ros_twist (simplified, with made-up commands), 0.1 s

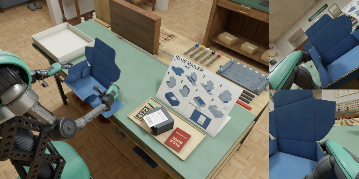R 512 -81 843, 10 76 -65, 98 5 21, 78, tips 21 -11 123, 22 87 127, 4 77 125, -13 106 121, -27 102 103. L 377 152 910, 63 0 -78, -78 2 -63, 96, tips 15 12 123, 21 -93 127, 4 -106 125, -12 -106 122, -28 -104 102. Base. Camera -26 -940 1847, 47 53 -71, 74 -67 0

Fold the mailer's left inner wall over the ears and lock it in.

right_twist: {linear: {x: 0.000, y: 0.000, z: 0.000}, angular: {x: 0.00, y: 0.00, z: 0.00}}
right_gripper: {position: 0.063}
right_thumb: {thumb_x: 0.000, thumb_y: 0.000, thumb_z: 0.000}
right_index: {index_x: 0.000, index_y: 0.000, index_z: 0.000}
right_middle: {middle_x: 0.000, middle_y: 0.000, middle_z: 0.000}
right_ring: {ring_x: 0.000, ring_y: 0.000, ring_z: 0.000}
right_little: {little_x: 0.000, little_y: 0.000, little_z: 0.000}
left_twist: {linear: {x: 0.060, y: -0.003, z: 0.002}, angular: {x: 0.00, y: 0.00, z: 0.00}}
left_gripper: {position: 0.096}
left_thumb: {thumb_x: 0.000, thumb_y: 0.000, thumb_z: 0.000}
left_index: {index_x: 0.000, index_y: 0.000, index_z: 0.000}
left_middle: {middle_x: 0.000, middle_y: 0.000, middle_z: 0.000}
left_ring: {ring_x: 0.000, ring_y: 0.000, ring_z: 0.000}
left_little: {little_x: 0.000, little_y: 0.000, little_z: 0.000}
cmd_vel: {linear: {x: 0.000, y: 0.000}, angular: {z: 0.00}}
